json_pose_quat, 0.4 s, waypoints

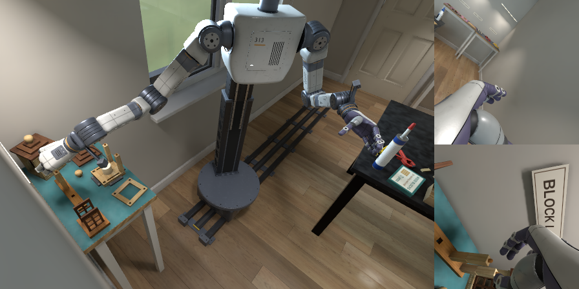R 343 -802 148, -48 -43 -77, 63 -78 4, 30, tips 15 24 125, 24 70 126, 6 70 126, -10 40 65, -21 39 59. L 529 206 319, 69 -71 -13, -72 -69 -1, 96, tips 15 12 123, 21 -106 124, 4 -106 125, -13 -107 122, -28 -104 102. Base. Camera 971 -423 815, -68 21 -70, 22 97 8
{"right": {"position": [0.343, -0.802, 0.148], "rotation": [0.132, 0.889, 0.307, -0.314], "gripper": 0.030, "thumb": [0.015, 0.024, 0.125], "index": [0.024, 0.070, 0.126], "middle": [0.006, 0.070, 0.126], "ring": [-0.010, 0.040, 0.065], "little": [-0.021, 0.039, 0.059]}, "left": {"position": [0.529, 0.206, 0.319], "rotation": [0.254, 0.692, -0.298, 0.607], "gripper": 0.096, "thumb": [0.015, 0.012, 0.123], "index": [0.021, -0.106, 0.124], "middle": [0.004, -0.106, 0.125], "ring": [-0.013, -0.107, 0.122], "little": [-0.028, -0.104, 0.102]}, "base": [0.000, 0.000, 0.000]}

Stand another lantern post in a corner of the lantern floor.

{"right": {"position": [0.345, -0.811, 0.139], "rotation": [0.136, 0.888, 0.308, -0.312], "index": [0.024, 0.069, 0.126], "middle": [0.007, 0.070, 0.126]}, "left": {"position": [0.528, 0.206, 0.319]}}
